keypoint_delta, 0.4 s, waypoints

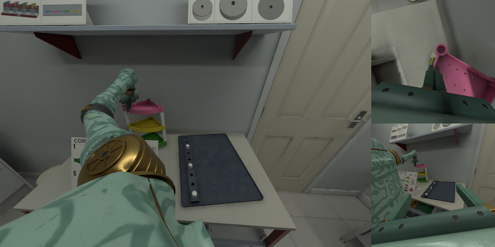R 344 251 -112, -40 7 91, 90 -17 41, 110. L -351 327 689, -30 93 19, 54 0 84, 2. Base. Head 66 32. Camera 634, 0 53 85, 100 0 0

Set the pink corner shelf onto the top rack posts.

R500500500 L500503500498499497503499504 B500500500 E499500
